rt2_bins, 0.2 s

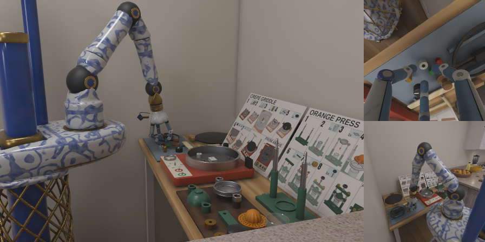R 438 51 57, 17 2 -99, 98 12 17, 34, tips 0 -25 147, 22 13 146, -22 13 147. Base. Camera -349 -1110 462, 60 77 -22, 79 -62 0

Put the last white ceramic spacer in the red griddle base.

0 128 131 124 126 127 131 193 128 128 128 128 128 128 128 128 128 128 128 128
